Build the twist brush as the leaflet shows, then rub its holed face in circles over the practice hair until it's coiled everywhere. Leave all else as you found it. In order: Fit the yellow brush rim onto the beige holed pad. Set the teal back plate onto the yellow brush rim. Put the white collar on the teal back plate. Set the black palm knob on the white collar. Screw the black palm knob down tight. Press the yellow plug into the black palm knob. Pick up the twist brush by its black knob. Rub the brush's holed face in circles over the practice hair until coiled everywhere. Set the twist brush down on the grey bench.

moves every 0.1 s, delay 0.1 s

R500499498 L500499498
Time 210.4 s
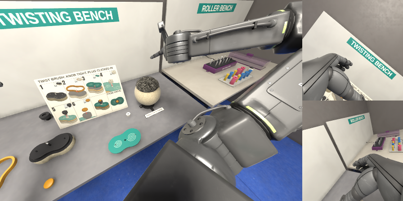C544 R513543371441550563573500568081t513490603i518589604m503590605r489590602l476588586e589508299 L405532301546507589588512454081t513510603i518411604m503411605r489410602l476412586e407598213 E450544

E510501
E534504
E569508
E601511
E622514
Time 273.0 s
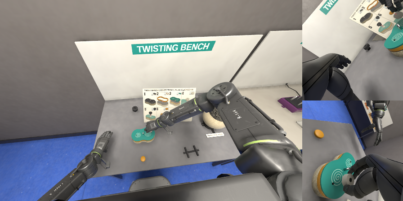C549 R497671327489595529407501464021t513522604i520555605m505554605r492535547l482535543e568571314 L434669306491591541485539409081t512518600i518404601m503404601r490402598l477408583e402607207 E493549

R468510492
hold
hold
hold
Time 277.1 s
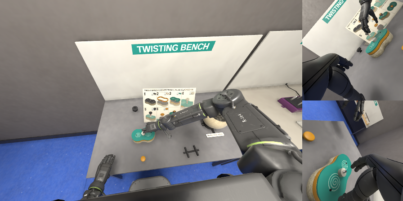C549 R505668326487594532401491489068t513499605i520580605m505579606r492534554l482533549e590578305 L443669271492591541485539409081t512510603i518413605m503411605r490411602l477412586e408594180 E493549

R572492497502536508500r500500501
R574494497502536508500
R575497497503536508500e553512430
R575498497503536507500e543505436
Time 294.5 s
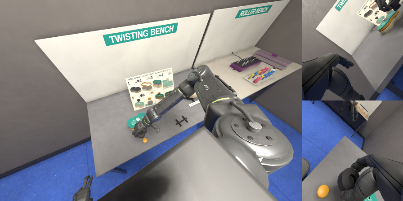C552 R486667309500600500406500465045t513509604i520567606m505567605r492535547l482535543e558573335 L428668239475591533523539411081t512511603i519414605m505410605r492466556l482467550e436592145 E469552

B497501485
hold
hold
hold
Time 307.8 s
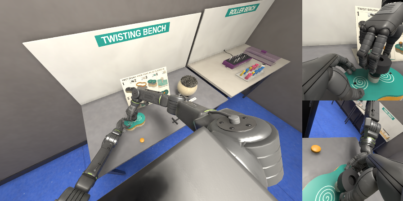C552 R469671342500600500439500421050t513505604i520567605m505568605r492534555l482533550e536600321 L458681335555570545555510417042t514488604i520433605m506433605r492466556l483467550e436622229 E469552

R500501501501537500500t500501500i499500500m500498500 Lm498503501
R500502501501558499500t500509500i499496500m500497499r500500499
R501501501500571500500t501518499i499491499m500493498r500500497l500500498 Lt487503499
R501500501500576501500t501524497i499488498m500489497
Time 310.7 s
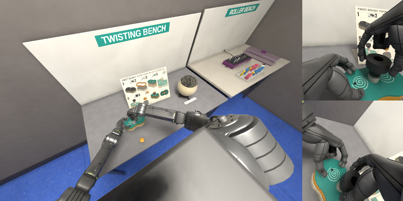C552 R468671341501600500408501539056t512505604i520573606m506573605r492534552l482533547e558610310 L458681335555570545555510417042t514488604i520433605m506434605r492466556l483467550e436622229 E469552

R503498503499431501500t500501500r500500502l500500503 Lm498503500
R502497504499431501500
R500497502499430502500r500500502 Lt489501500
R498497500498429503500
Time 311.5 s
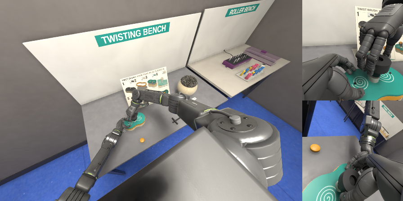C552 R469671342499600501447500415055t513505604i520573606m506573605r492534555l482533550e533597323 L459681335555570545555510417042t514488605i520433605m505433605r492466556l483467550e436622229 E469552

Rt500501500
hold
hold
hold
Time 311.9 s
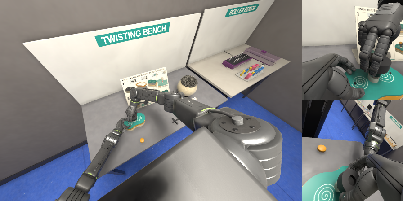C552 R469671342500600500452500412055t513505604i520573606m506573605r492534555l482533550e530596323 L458681335555570545555510417042t514488605i520433605m505433605r492466556l483467550e436622229 E469552

R500500500500502500500i500496500m500495500
R500500501500503500500
R500501501500504500500i500496500m500495500
R500501501500508500500i500495500m500495500
R500501501500527500500i500495500m500495500
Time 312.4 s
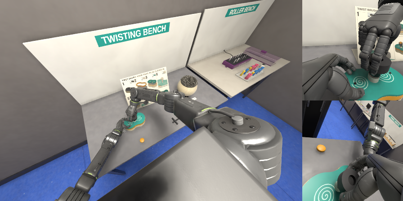C552 R469671342500600500450500414051t513505604i520569606m506568605r492534555l482533550e531597323 L458681335555570545555510417042t514488605i520433605m505433605r492466556l483467550e436622229 E469552

R500501501500548499500i500495500m499500500 Lm498504501
R501501501501565499500t500507500i500498500m499499500
R501500501501574500500t501516499i499495499m499495499r500500498l500500499e565505496 Lt488501499
R500500500500577501500t501523497i499490498m500489497l501500498e556511487
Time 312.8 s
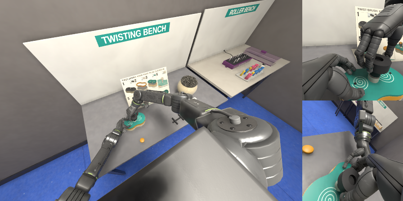C552 R469672342502600501415502447048t512507604i521567606m505568605r492534555l482533550e548600323 L458681335555570545555510417042t514488605i520433605m505434606r492466556l483467550e436622229 E469552

R499499499500577503500t502522497i498487498m500487497r500500498e543525472 Lm498504500
R498499499500577503500t501522497i498485498m500485497r500500498l501500498
R498498501501578503500t503522497r500500498l500500498
R499498502502579502500t505523496r500500498
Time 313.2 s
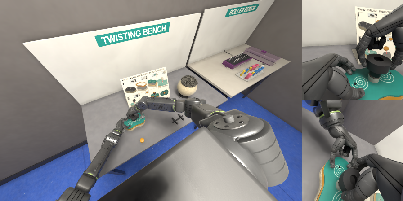C552 R469672342502600499403503526045t509509604i520566605m505567605r492534553l483533547e558608313 L458681335555570545555510417042t514488605i520433605m505434605r492466556l483467550e436622229 E469552

R500498503503580502500t507523496i499488498r500500498l500500498
R501498502503580501500 Lm498503500
R501498501502576500500t506524496m500487497r500500498l500501498
R501498500502557500500
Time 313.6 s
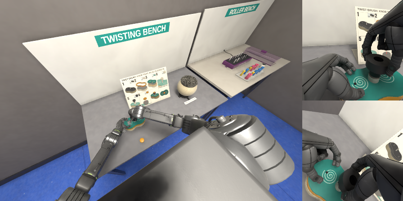C552 R469672343500600499454501589045t511508604i521565605m505566605r492534550l482533545e548621295 L458681335555570545555510417042t514488605i520433605m505434605r492466556l483467550e436622229 E469552

Rr500500498l500501498
hold
Lt489501498
Ri498488498r499501499l500501499
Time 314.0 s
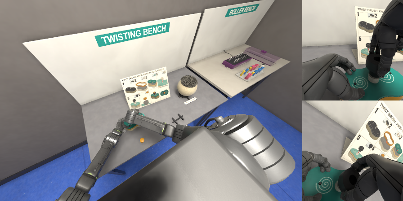C552 R469672343500600500491500600045t512508604i521566605m505566606r492534548l482534543e542623290 L458681335555570545555510417042t514488605i520433605m505434605r492466556l483467550e436622229 E469552

Lm498503500
Rt503518498i498491499m500490498 Lt489500499
R499498499500499500500t501506500i500497500m500497500r501500500
R499498498500494500500t500499500i501500500m500501500r501499501l500499500 Lt489499499
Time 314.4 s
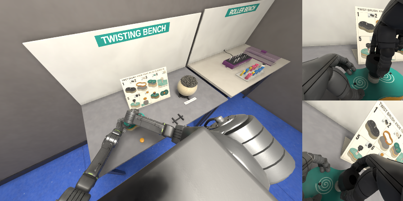C552 R469672343500600500492500600045t512508604i520566606m505566606r491535547l482535543e542623290 L458681335555570545555510417042t514489604i520433605m505434605r492466556l483467550e436622229 E469552

R499498498500475500500t500499500i501501500e523495514 Lm498502500
R499499498500453500500t500498500i500502500m500501500 Lt489499500
R500500498500436500500t500498500i500502500m500501500
R501500499500428500500t500496500i500505500m500505500r500500501l501500501 Lt489499500
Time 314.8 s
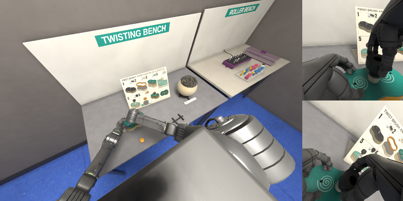C552 R469671343500600500464500593050t512506605i521568606m504569606r492534548l482534543e550620297 L459681335555570545555510417042t514488604i520433605m505433605r492466556l483467550e436622230 E469552

R501500498499425501500t500498500i499505500m501505499r499500503l501499504 Lt489499499
R501500499499424501500t501500500r500499503
R503500501499425501500t500502500i499501500m501501499r500500505 Lm498504500
R504499503499426501500m500499500r500500504l500500503
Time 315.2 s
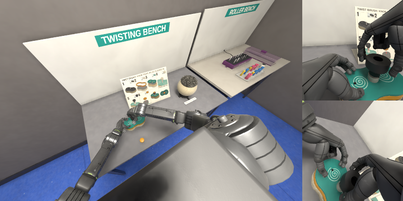C552 R468671341502600500407502537057t513504605i520573606m505574605r492533551l482533546e558608313 L458681335555570545555510417042t514487604i520433605m505433605r492466556l483467550e436622229 E469552

R503498505499426501500m500499500
R501497503498425502500l500500502
R498497501498424503500r500500501
R498497499497427503500l500500501
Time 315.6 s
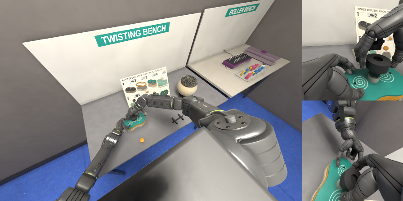C552 R470672342502600501413503451055t512505605i520573606m505573605r492534555l482533549e547601322 L458681335555570545555510417042t514488604i520433605m505433605r492466556l483467550e436622229 E469552

R498496499498446503500l500500501 Lm499504501
R499496499498468501500
R500498499
hold
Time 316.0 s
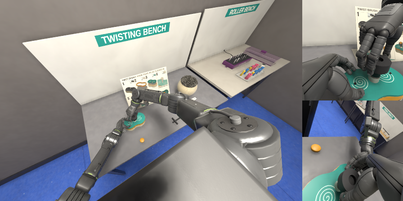C552 R469671342500600500444500417055t512505605i520573606m505573605r492534555l482533550e534598322 L459681335555570545555510417042t514488604i520433605m506434605r492466556l483467550e437622229 E469552

hold
hold
R500500501500502500500i500499500m500497500 Lt489498500
R500500501500503500500i500497500m500495500
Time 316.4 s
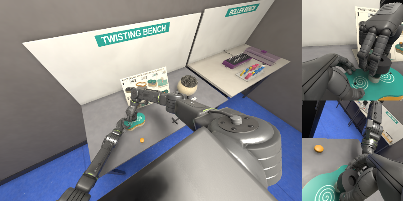C552 R469671342500600500445500416055t512505605i520573606m505573605r492534555l482533550e533598322 L458681335555570545555510417042t514488604i520433605m506434605r492466556l483467550e437622229 E469552

R500500501500505500500m500495500 Lm498503500
R500500501500508500500i500497500m500495500
R500501501500527500500i500497500m500495500 Lt489499499
R500501501501548500500i500496500m500495500e550508498
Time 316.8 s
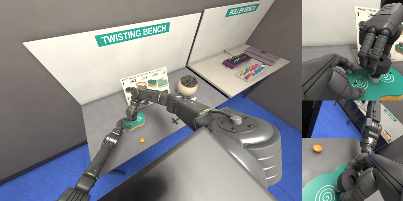C552 R469671342500600500437500422050t512505604i520569606m505567606r492534555l482533550e536599322 L458681335555570545555510417041t514487605i520433605m505433606r492466556l483467550e436622229 E469552

R501501502501565500500i500496500m500500499
R501500501500573500500t501500500i500495500
R500499500500575501500t501505500i500498499m500496499e549513483
R499499499500575502500t501514499i499493499m500490499r500501498l500500499 Lt489500498
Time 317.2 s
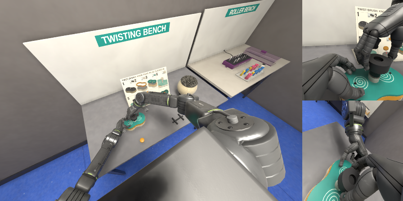C552 R469671343503600501404503473050t512506605i521568606m505569605r492534555l482533550e553601321 L458681335555570545555510417041t514487605i520433605m505433606r492466556l483467550e436622230 E469552

R498499500501575503500t501522497i498489498m500486497r500500497l500500498
R499498502502577503500t502522497i498488499m500486497l501500498
R500498503502578503500t503523496i499487498m499484496r500500498l501500498 Lm498504500
R501498503502580502500i499488498r500500498l501500498 Lt489499499
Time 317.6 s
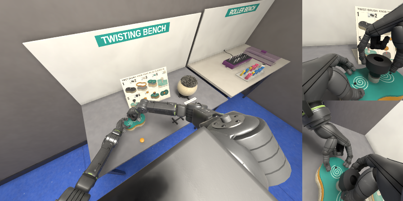C552 R469671342501600498419502559045t511508604i520566605m505567605r492534552l483533548e557613308 L458681335555570545555510417042t514488604i520433605m505434605r492466556l483467550e436622229 E469552

R501498503502580501500r500500498
R502498502502578500500t503524496m500486496r500500498l500500498e445525456
R502498501502559499500
R501498500t502525496i499490498r500500498l500500498
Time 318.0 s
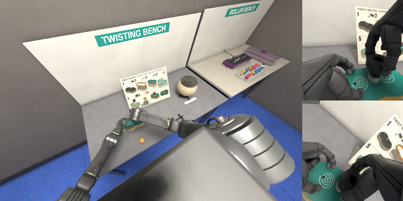C552 R469671343499600498479502598045t513508604i520565605m505566605r492534550l483533546e544622293 L458681335555570545555510417042t514488604i520433605m505434605r492466556l483467550e437622229 E469552

hold
Lt489498500
R501498500501502500500t501524496r499501499l500501499
Lm498503500
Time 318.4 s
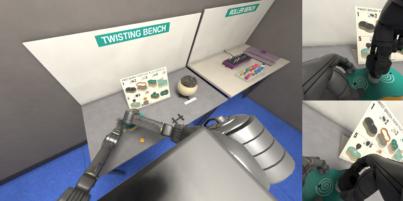C552 R469672343500600499499501600045t513508604i521565605m505566605r492534549l482533544e540623291 L458681335555570545555510417042t514488604i520433605m505434605r492466556l483467550e436622229 E469552

hold
Rt501520498i498491499m500489498r500501499
R500498499500499500500t500507500i499497500m500496499r501500500
R500498498500495500500t500499500i500501500m500501500 Lt488499499
R500499498500478500500r500499501
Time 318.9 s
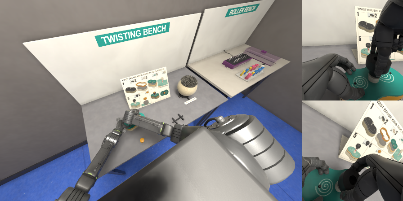C552 R469671343500600500499500600047t513507605i521567606m505568606r492534548l482534544e541623291 L458681335555570545555510417041t514488605i520433605m505433605r492466556l483467550e436622229 E469552

R500499498500458500500t500498500i500501500m500501500e537491522
R500500499500442500500t500497500i500502500m500501500
R500500499500433500500t500496500i500505500m500504500l500499501
R500500499500430501500t500499500i500505500m500505499r500500502 Lt488499498
